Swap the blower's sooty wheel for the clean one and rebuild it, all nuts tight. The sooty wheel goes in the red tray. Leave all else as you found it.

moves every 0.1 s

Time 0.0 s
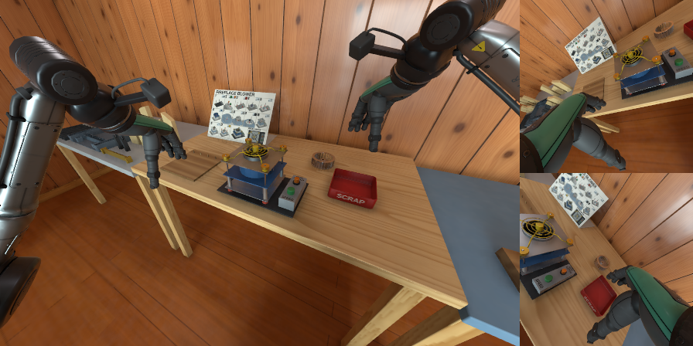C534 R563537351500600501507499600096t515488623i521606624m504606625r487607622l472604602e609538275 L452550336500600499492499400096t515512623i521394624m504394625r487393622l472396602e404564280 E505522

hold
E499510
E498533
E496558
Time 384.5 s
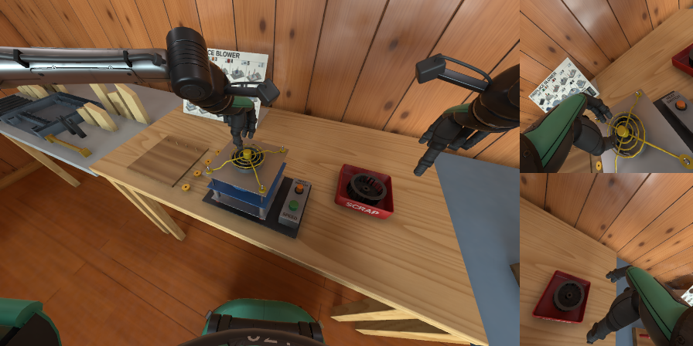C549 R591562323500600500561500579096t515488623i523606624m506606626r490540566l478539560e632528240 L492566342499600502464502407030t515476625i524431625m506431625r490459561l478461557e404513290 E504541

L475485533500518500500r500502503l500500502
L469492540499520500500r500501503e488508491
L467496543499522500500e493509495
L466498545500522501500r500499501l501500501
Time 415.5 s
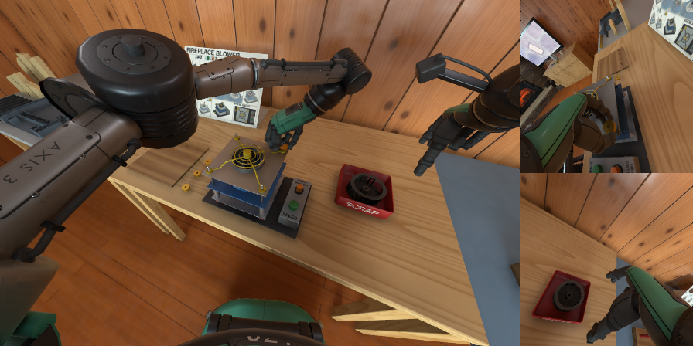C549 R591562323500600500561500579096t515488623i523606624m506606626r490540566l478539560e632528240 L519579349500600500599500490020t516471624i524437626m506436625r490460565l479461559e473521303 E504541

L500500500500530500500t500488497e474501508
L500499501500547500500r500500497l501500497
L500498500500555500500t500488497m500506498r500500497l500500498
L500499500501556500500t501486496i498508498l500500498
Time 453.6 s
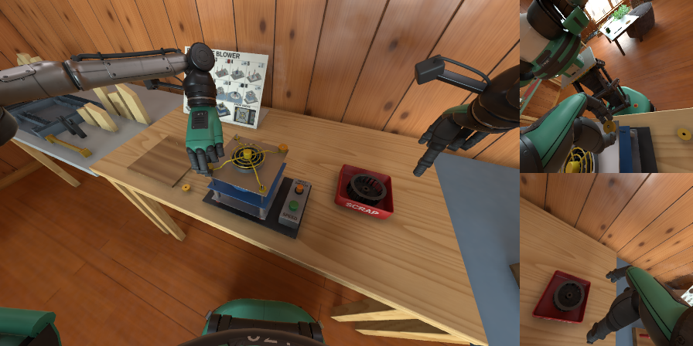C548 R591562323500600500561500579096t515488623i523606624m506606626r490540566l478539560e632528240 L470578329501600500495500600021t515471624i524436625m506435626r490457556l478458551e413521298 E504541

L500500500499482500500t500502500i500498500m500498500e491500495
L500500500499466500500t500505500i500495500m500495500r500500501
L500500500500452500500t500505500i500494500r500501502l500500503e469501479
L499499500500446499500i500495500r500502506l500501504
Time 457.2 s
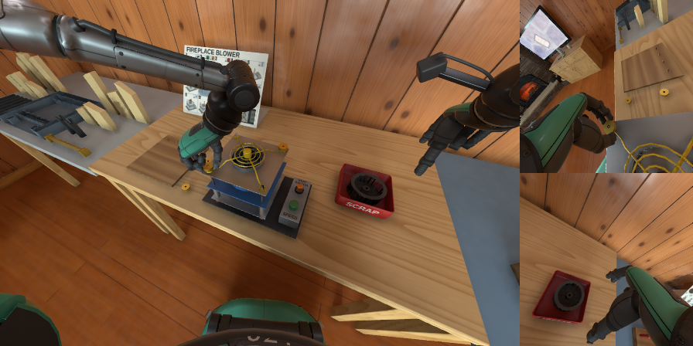C549 R591562323500600500561500579096t515488623i523606624m506606626r490540566l478539560e632528240 L470578329500600500600500501021t515472625i524437626m506436625r490460566l479461560e425500296 E504541

L500499500500518500500t501489497i499504498m500503498r500500498l500500498
L500500500500534500500t501483495i498507497m500505497r500500497e486493490
L500500500500548501500t501483495i499508498m500506498l501500497
L499499499501554501500m500507498r500500497
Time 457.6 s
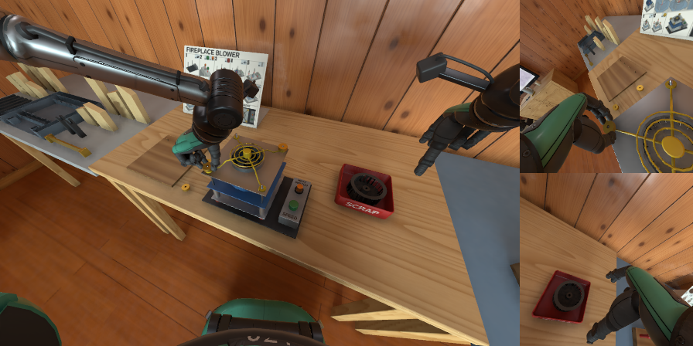C549 R591562323500600500561500579096t515488623i523606624m506606626r490540566l478539560e632528240 L470578329500600499584500446018t515470624i524437625m506436624r490460563l479461557e418498293 E504541

L499499500501555500500t501484495r500500497l501499497e459502474
L499499500501555500500r500500497
L499499500501555501500m500506498r500500497l500500498e447527467
L498499500501555501500r500500497l500500498e447543464
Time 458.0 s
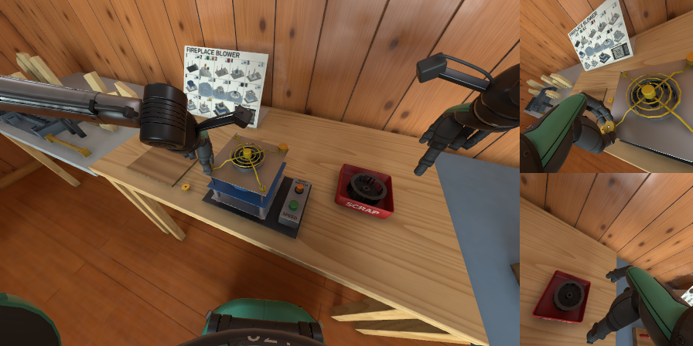C549 R591562323500600500561500579096t515488623i523606624m506606626r490540566l478539560e632528240 L470578329500600499517499402018t516470624i524438625m506436625r491460560l479460554e399504280 E504541

L498499501501554500500
L498499501501550500500
L498499501500546500500t499484495r499499498l500499498
L498500502500544500500
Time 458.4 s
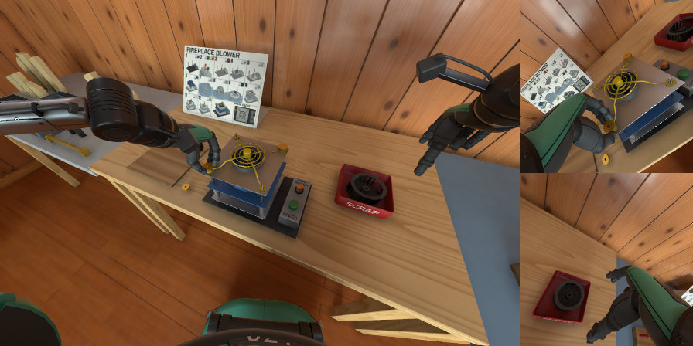C549 R591562323500600500561500579096t515488623i523606624m506606626r490540566l478539560e632528240 L470578329499600500454499411018t516470624i524437625m506436625r490460558l479460552e385517267 E504541

L498500502500543499500
L498499502500542499500r500498499l500499499
L498500503500543499500e502512510
Re500500500 L498500503500544500500e507514518
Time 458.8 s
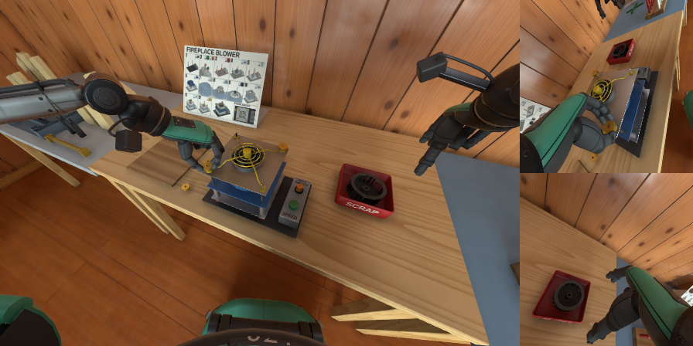C549 R591561323500600500561500579096t515488623i523606624m506606626r490540566l478539560e632527240 L470578329499600501406500465018t516470624i524437626m506436625r490458556l478458551e384521267 E504541

L498500502499547500500
L499500502499552500500
L500500502499555500500
L500500502499555500500e532500540
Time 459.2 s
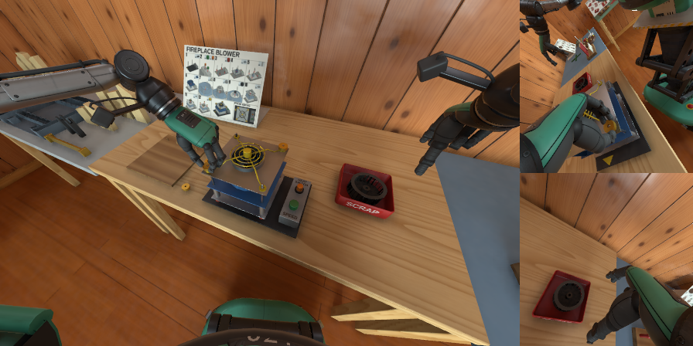C549 R591561323500600500562500579096t515488623i523606624m506606626r490540566l478539560e632527240 L470578329500600501409500541018t516469624i524436626m506435625r490458556l478458551e391524279 E504541

L500501501499555501500t498486496i498509497m500508497r500499500
L500501501499555501500e538497535
L500500500499555501500e540491531
L500500500500555502500
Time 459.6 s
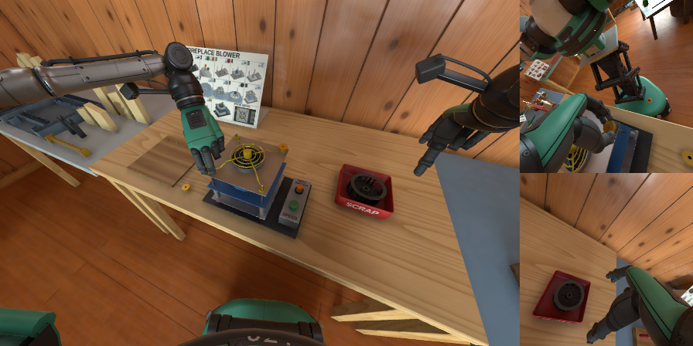C549 R591562323500600500562500579096t515488623i523606624m506606626r490540566l478539560e632527240 L470578329501600501458500591018t514469624i524437625m507435625r490457556l478458551e406522294 E504541

L501500500500543502500
L501500500499521501500
L500500500499506501500
hold
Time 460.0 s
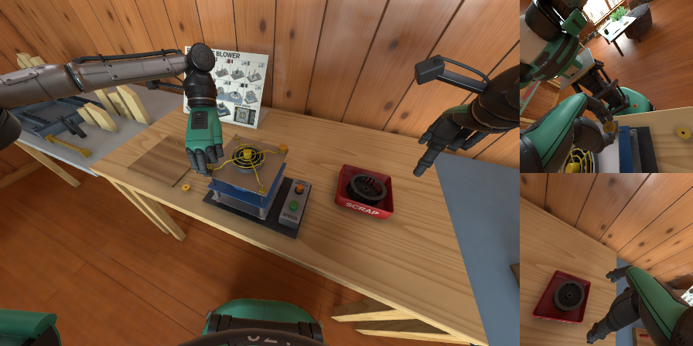C548 R591562323500600500561500579096t515488623i523606624m506606626r490540566l478539560e632527240 L470578329501600500497500600018t514470624i524438625m507435625r490457556l478458551e413522298 E504541

Lt502485495i499507498
Lt502487496i499506498m499507497
Lt501495499i500502499m500503499
Lt499500500i500499500m500499500
L500500500500499500500t500501500
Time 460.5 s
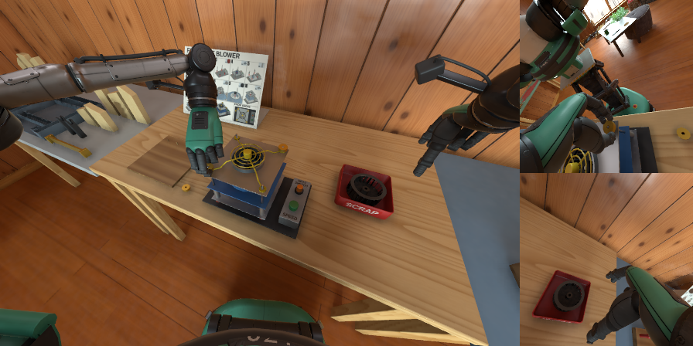C548 R591562323500600500561500579096t515488623i523606624m506606626r490540566l478539560e632527240 L470578329500600500496500600020t514471624i524437625m506434625r490457556l478458551e414522298 E504541

L500500500500497500500t500501500i500498500m500498500
L500500500500492500500t500502500i500498500m500498500e496496497
L500500500500485500500t500505500i500495500m500495500
L500500500500470499500t501506500i500495500r500500503l500501501
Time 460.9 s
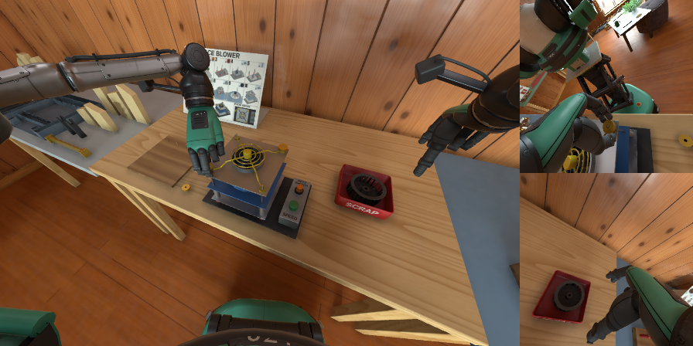C549 R591562323500600500561500579096t515488623i523606624m506606626r490540566l478539560e632527240 L470578329500600500479500598028t514474624i524433625m506430625r490457556l478458551e412521297 E504541

L500499499500455499500t501504500i500496500r500501504l500502505
L499499500500447499500r500502507l500501504e464502473
L499499500500445499500i500499500l501501506
L499499500500444499500r499500503e464500464
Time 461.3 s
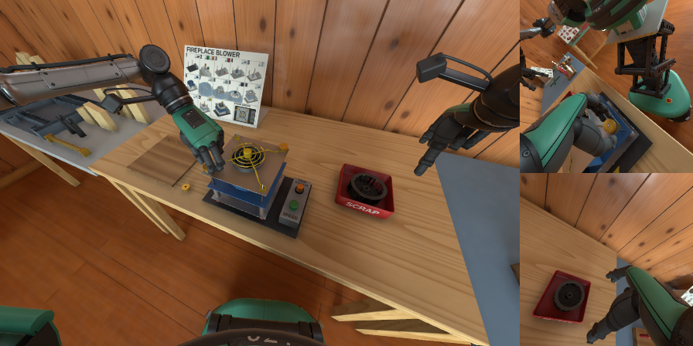C549 R591562323500600500561500579096t515488623i523606624m506606626r490540566l478539560e632527240 L470578329499600500422499563033t514477624i524430625m506429625r490459563l478460556e398523287 E504541

L500499500500444498500r500500502l501501504
L500499499500445498500r500500502l500500502
L499499499500447498500e476500464
L500499499501450499500r500501501
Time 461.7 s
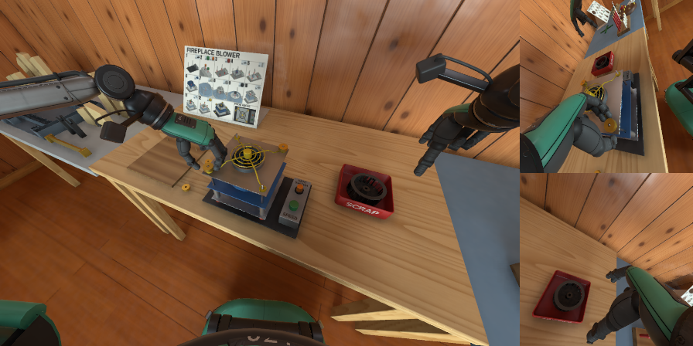C548 R591562323500600500562500579096t515488623i523606624m506606626r490540566l478539560e632528240 L470579329500600499403499477033t514477624i524430625m506429625r490459565l479461559e386523271 E504541

L501498499501454499500r500501501
L501499499500457499500
L501499500500458499500
L501500500500458500500
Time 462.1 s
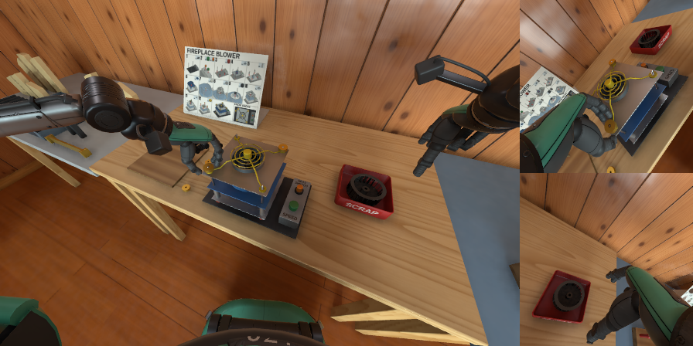C548 R591562323500600500562500579096t515488623i523606624m506606626r490540566l478539560e632527240 L470579329500600499436499423033t514477624i524430625m506429625r490460566l479461559e383523265 E504541

L501500500500455500500
L501499500501451500500
L501499500501448500500
L501500501500446500500e535481543
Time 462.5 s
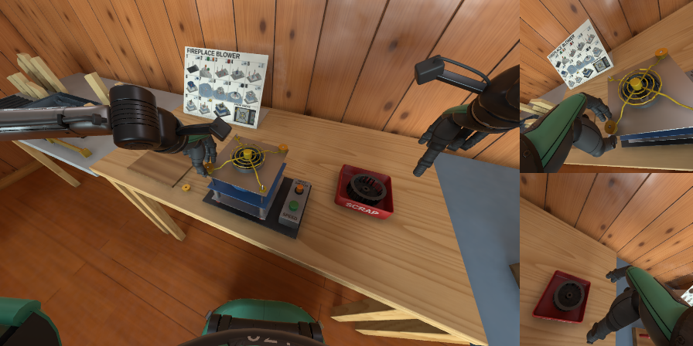C548 R591562323500600500561500579096t515488623i523606624m506606626r490540566l478539560e632527240 L470578329501600500495500400033t514477624i524430625m506429625r490460566l479461559e388520274 E504541

L501501500499445500500e544477545
L501500500499444501500
L500499500499444501500e548487537
L501499499499444501500e548479528
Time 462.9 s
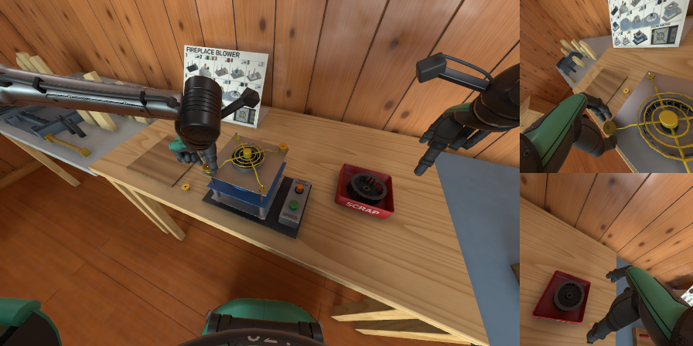C549 R591562323500600500562500579096t515488623i523606624m506606626r490540566l478539560e632527240 L470578329502600500570499429033t514477624i524430625m506429625r490460566l479461559e406512291 E504541

L501500499499445501500e551469519
L500499499499445501500e546469511
L500498500499455501500e535476505
L500499500499476500500
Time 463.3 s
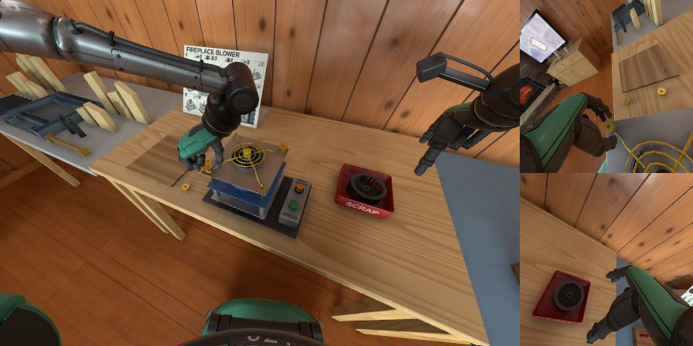C549 R591562323500600500562500579096t515488623i523606624m506606626r490540566l478539560e632527240 L470578329500600501600500501033t514477624i524430625m506429625r490460566l479461559e424500296 E504541

L500499500499493500500
hold
hold
Lt501495500i500504500m500505500
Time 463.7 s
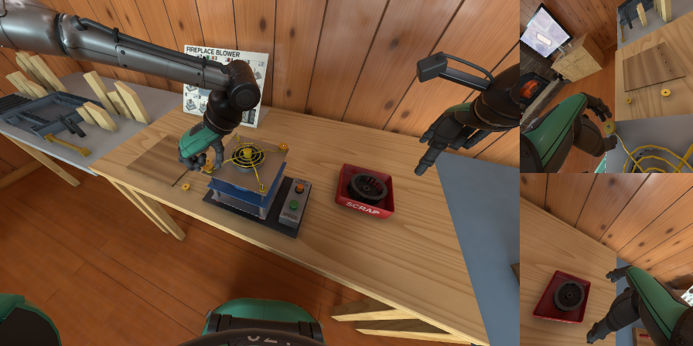C549 R591562323500600500561500579096t515488623i523606624m506606626r490540566l478539560e632527240 L470578329500600500600500503033t514477624i524430625m506429625r490460566l479461559e425500296 E504541

hold
Li500504500m500505500
L500500500500501500500t500496500i500504500m500505500
L500500500500502500500i500504500m500505500
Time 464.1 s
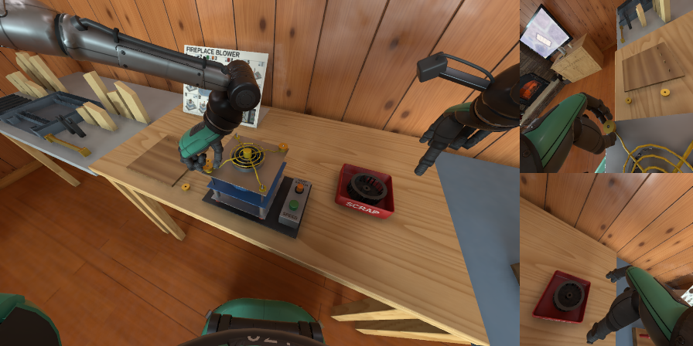C549 R591562323500600500561500579096t515488623i523606624m506606626r490540566l478539560e632527240 L470578329500600500600500502022t515472624i524435625m506435625r490460566l479461559e425500296 E504541

L500499500500503500500t500496500i500504500m499500500
L500499500500509500500t500501500i500504500m500499500
L500500500500518500500t500494498i499502499m500504498e494495495
L500500499500533500500t500489497i499504499m500507498r500500497l500500497
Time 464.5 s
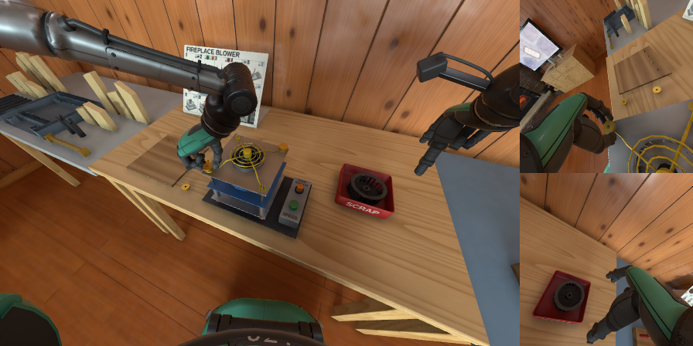C549 R591562323500600500561500579096t515488623i523606624m506606626r490540566l478539560e632527240 L470578329500600500598500482020t516471624i524437625m506435625r490460566l479461559e424499295 E504541

L500499499500547500500m500506498l501500497e475493484
L499499499501554501500t500489497i499505498m500506498r500500497
L499499499501555501500t500487497i499506498m500507498r500500497l501499498e459502475
L499499500501555500500t500485496l500500498e450515471
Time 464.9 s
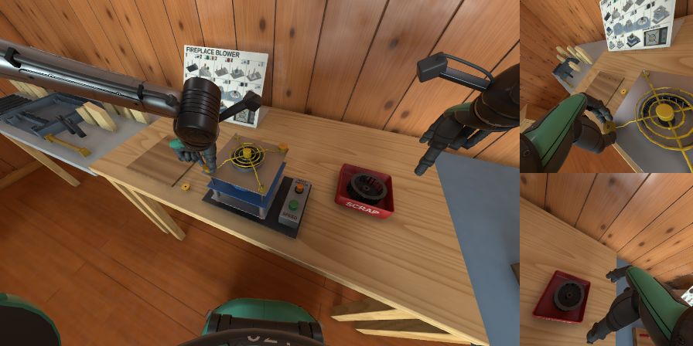C549 R591562323500600500561500579096t515488623i523606624m506606626r490540566l478539560e632527240 L470578329500600499556499417019t516470624i524437625m506436625r490460562l479460556e410498287 E504541

L498499500501555500500t500484495i499507498m500508497r500500497l500500498e445531467
L498499500501555500500r500500497l500500498e447541463
L498499501501555500500l500499498
L497499501501551500500m499508497r500499497l500499498
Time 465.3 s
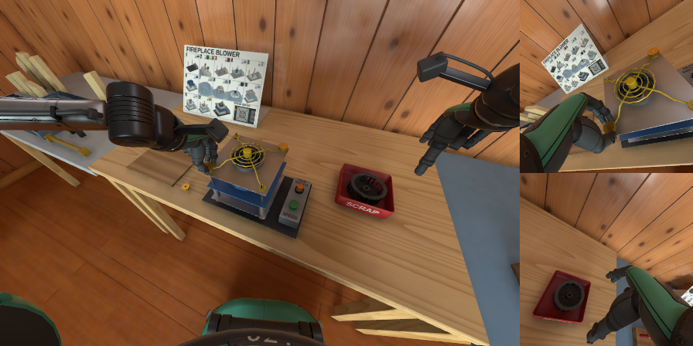C549 R591562323500600500561500579096t515488623i523606624m506606626r490540566l478539560e632527240 L471578329500600499478499403018t517470624i524438625m507436625r490460559l479460553e390512272 E504541

L497499501501546500500
L498500501501544500500
L498499502501543500500t498485495r499499499l500499499
L497499503500542499500e498512501
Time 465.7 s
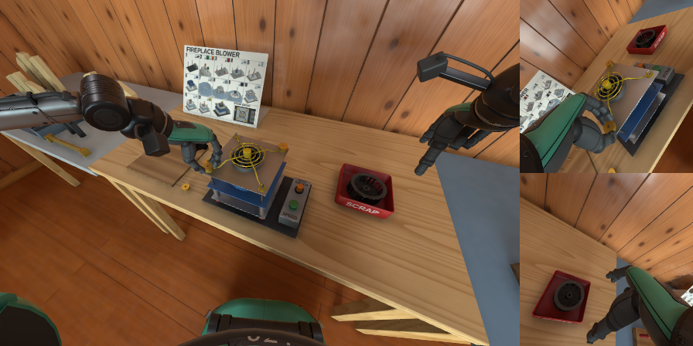C549 R591562323500600500561500579096t515488623i523606624m506606626r490540566l478539560e632527240 L470578329499600500428499431018t517470624i524437625m506436625r490459557l478459552e383519265 E504541

L498500503500543499500
Re499499500 L498500503500545500500t497485495r500498499e507510517
L498500503500548500500
L498500503499552500500
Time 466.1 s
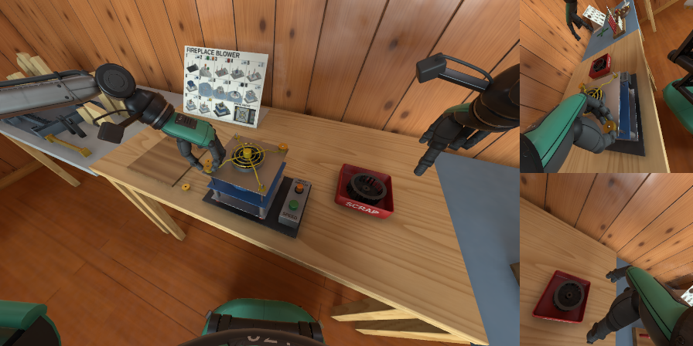C549 R591562323500600500561500579096t515488623i523606624m506606626r490540566l478539560e632527240 L470578329500600501400500501018t517469624i524437625m506436626r490457556l478458551e386523272 E504541

L499500503499554500500
L500500502499555500500e531497538
L500500502500555501500
L500500502500555501500
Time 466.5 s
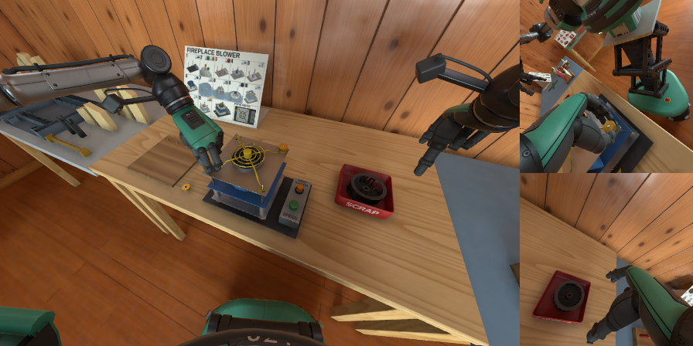C549 R591562323500600500562500579096t515488623i523606624m506606626r490540566l478539560e632527240 L470578329500600501433500574018t516469624i524437625m506435626r490457556l478458551e399523287 E504541

L500501501499556501500e539496531
L501501501500556501500e539490526
L501500500500543502500
L501500500499521502500
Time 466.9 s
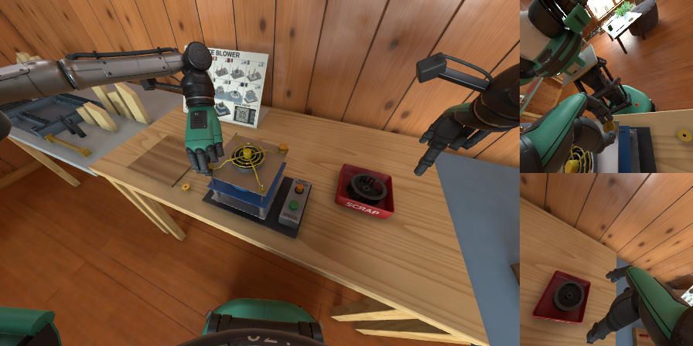C549 R591562323500600500561500579096t515488623i523606624m506606626r490540566l478539560e632527240 L470578329501600501492499600018t515469624i524437625m506436625r490457556l478458551e412521297 E504541

hold
hold
L500500500500500500500
Lt498491498i499504499m500506498l500500499
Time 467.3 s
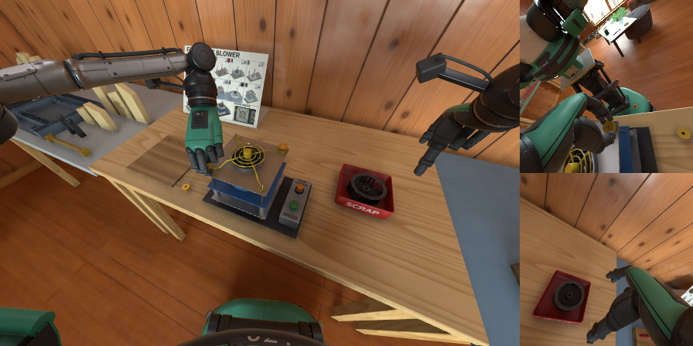C549 R591562323500600500561500579096t515488623i523606624m506606626r490540566l478539560e632527240 L470578329501600500497500600018t515469624i524438625m506436625r490457556l478458551e414521298 E504541

Lt498489497i499505499m500507497
Lt499494499i500502500m500504499
Lt500499500i501500500m500500501l500500501
L501500500500499500500t501500500i500499500m500499500
L500500500500498500500t500501500i500498500m500498500
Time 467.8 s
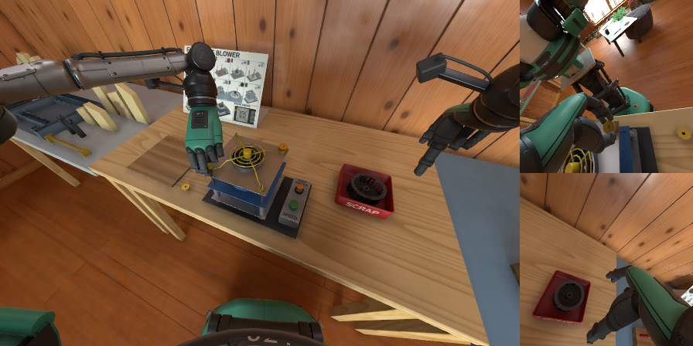C549 R591562323500600500561500579096t515488623i523606624m506606626r490540566l478539560e632527240 L470578329500600500496500600021t516471624i524436625m506434626r490457556l478458551e414521298 E504541

L500500500500494500500t500502499i499498499m500498499
L500500500500488500500t500503500i500497500m500497500
L500500500500475500500t500505500i500495500m500496500r500502503l501502502
L500500499500459500500r500501503l501501503e474501483
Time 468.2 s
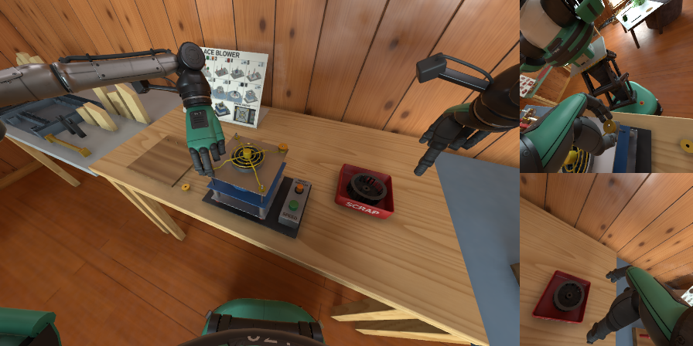C549 R591562323500600500561500579096t515488623i523606624m506606626r490540566l478539560e632527240 L470578329500600500468500595029t515475624i524432625m506430626r490458557l478459552e410522296 E504541

L499500500500448499500i500497500r500502506l501502505
L499499500500445499500i500498500l500500504e462499468
L499499500500444498500l500500502
L499498500500444498500r500500502l500500502
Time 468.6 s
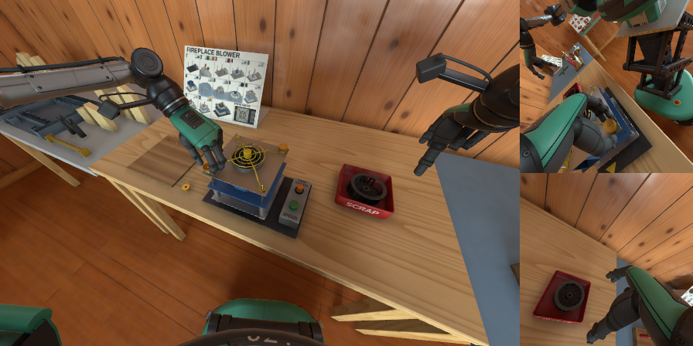C549 R591562323500600500561500579096t515488623i523606624m506606626r490540566l478539560e632527240 L470578329499600500414499551032t515477624i524429625m506429626r490459562l478460557e396522284 E504541

L499499499500445499500r500500502e469500461
L500499499500446499500r500500502
L501499500501449498500r500500502l501500501
L501499500501453498500l501500501
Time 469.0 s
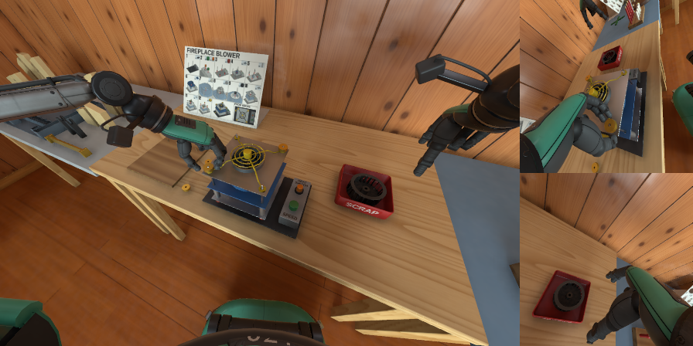C549 R591562323500600500561500579096t515488623i523606624m506606626r490540566l478539560e632527240 L470579329500600499406500465032t515477624i524429625m506429626r490459565l478460558e385523269 E504541

L501499499500456499500
L500499499500458500500r500501501
L500499500500458500500
L501500500501456500500e504500510
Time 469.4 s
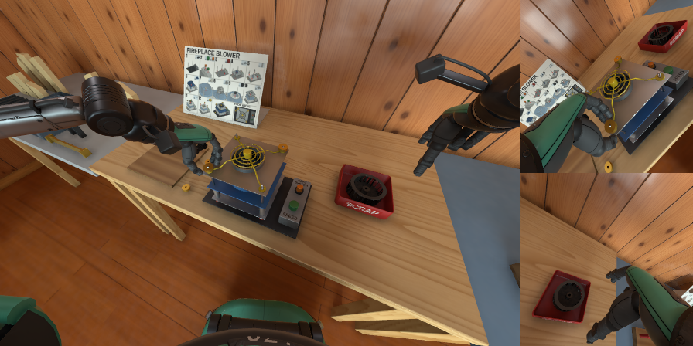C549 R591562323500600500562500579096t515488623i523606624m506606626r490540566l478539560e632527240 L470578329500600499446499416032t515477624i524429625m506429626r490460566l479460559e383522265 E504541

L501500500501452500500
L501500500500449500500
L501498501500446500500
L501499500500445500500
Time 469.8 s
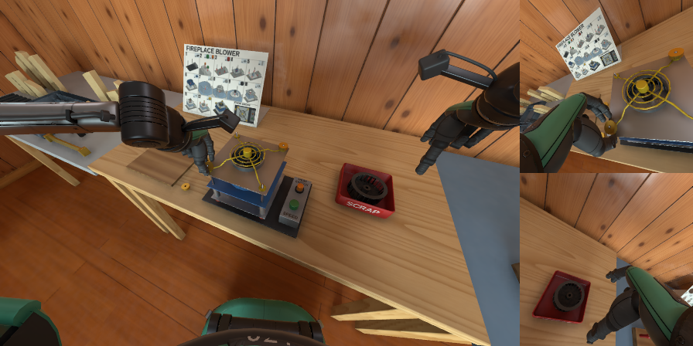C549 R591561323500600500561500579096t515488623i523606624m506606626r490540566l478539560e632527240 L470578329502600499520499402032t515477624i524429625m506429626r490460566l479460559e391518277 E504541

L501500500500445501500e546481544
L501500500499444501500e548481539
L501500500499444501500e550477531
L501500499499445501500e551468521
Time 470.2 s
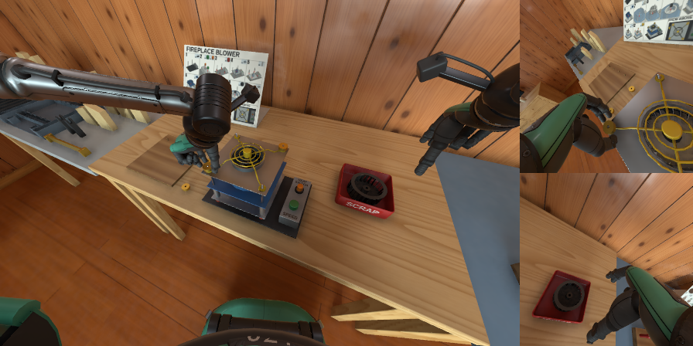C549 R591562323500600500562500579096t515488623i523606624m506606626r490540566l478539560e632527240 L470578329502600500580499439032t515477624i524429625m506429626r490460566l479460559e409511293 E504541

L500499500499445501500e547467513
L500498500499449501500e537477508
L500498500499469501500
hold
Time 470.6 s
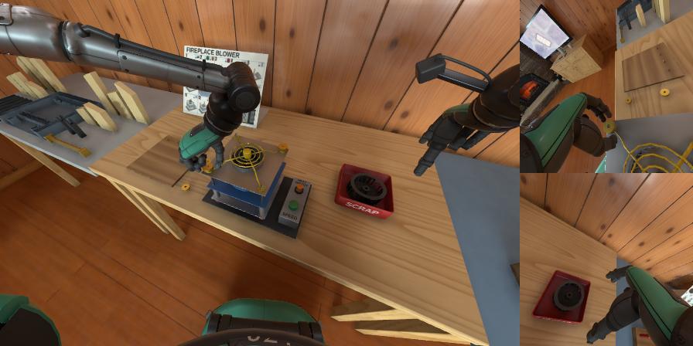C549 R591562323500600500562500579096t515488623i523606624m506606626r490540566l478539560e632527240 L470578329500600500600500503032t515477624i524429625m506429626r490460566l479460559e424502297 E504541

hold
hold
Lt500497500i500503500m500504499
Lt500496500i500504500m500506499
